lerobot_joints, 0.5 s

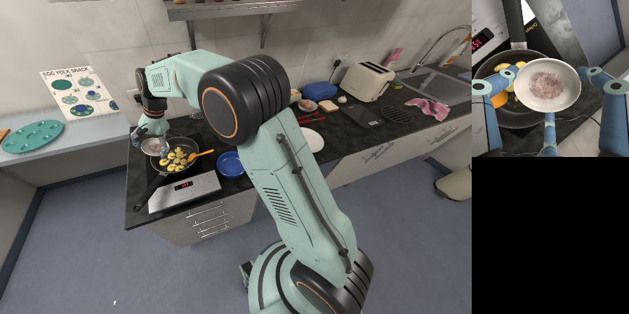R joints -26 34 73 18 60 -9, 538 339 193, 3 35 -94, 89 41 18, 91, tips 0 -59 147, 45 24 147, -45 25 147. Torso joints 310. Base. Head -20 52. Camera 41 185 646, 58 -21 -78, -34 -94 0
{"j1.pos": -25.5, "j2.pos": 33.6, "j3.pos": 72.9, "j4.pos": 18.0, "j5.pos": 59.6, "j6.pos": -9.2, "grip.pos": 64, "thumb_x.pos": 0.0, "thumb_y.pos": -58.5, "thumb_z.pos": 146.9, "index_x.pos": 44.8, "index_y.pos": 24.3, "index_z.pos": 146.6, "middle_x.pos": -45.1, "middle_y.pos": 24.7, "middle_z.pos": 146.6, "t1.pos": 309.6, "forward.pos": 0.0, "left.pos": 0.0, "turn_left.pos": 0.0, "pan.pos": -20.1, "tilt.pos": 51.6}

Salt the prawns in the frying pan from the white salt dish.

{"j1.pos": -17.3, "j2.pos": 30.5, "j3.pos": 86.1, "j4.pos": 47.8, "j5.pos": 52.5, "j6.pos": -37.6, "grip.pos": 54, "thumb_x.pos": 0.0, "thumb_y.pos": -47.3, "thumb_z.pos": 146.8, "index_x.pos": 30.5, "index_y.pos": 15.3, "index_z.pos": 144.6, "middle_x.pos": -31.4, "middle_y.pos": 16.0, "middle_z.pos": 145.1, "t1.pos": 309.6, "forward.pos": -0.1, "left.pos": -0.1, "turn_left.pos": 0.0, "pan.pos": -20.2, "tilt.pos": 51.6}
